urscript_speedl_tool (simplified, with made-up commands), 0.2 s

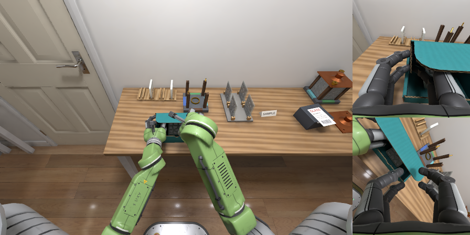R 54 526 389, -2 74 67, 48 -59 65, 31, tips 18 -23 146, 18 23 146, -18 24 147, -18 -23 147. L -92 606 464, -3 28 96, 100 -3 4, 0, tips 18 6 146, 18 -8 146, -18 -7 146, -18 6 146. Base. Head 0 52. Camera 1550, 0 78 62, 100 0 0

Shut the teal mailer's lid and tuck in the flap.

right: speedl(in_tool([0.074, 0.026, -0.010, 0.08, -0.05, -1.14]), a=5)
right: rq_move(193)
right: set_thumb([0.000, 0.000, 0.000])
right: set_index([0.000, 0.000, 0.000])
right: set_middle([0.000, 0.000, 0.000])
right: set_ring([0.000, 0.000, 0.000])
left: speedl(in_tool([0.000, 0.000, 0.000, 0.00, 0.00, 0.00]), a=5)
left: rq_move(255)
left: set_thumb([0.000, 0.000, 0.000])
left: set_index([0.000, 0.000, 0.000])
left: set_middle([0.000, 0.000, 0.000])
left: set_ring([0.000, 0.000, 0.000])
set_base([0.000, 0.000, 0.00])
set_head([0.00, 0.00])
